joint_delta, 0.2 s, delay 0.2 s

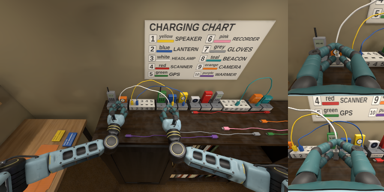R joints 30 42 -75 114 127 69 8, 535 -128 109, 100 0 0, 0 -100 0, 0, tips 19 -3 131, 19 6 132, -19 13 131, -19 -14 130. L joints 36 41 -78 103 126 64 16, 577 141 93, 100 -2 3, -2 -100 -1, 0, tips 19 2 131, 19 -7 132, -19 -6 130, -19 16 130. Torso joints 871. Base. Head 0 43. Camera 137 1 577, 73 0 -68, 0 -100 0

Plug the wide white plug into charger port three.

R500501500503500501499500t500528480i500458464m500460470r500539473 L545460503400514442532500t500471479i500542465m500536471r500462475 B500500500 E500500
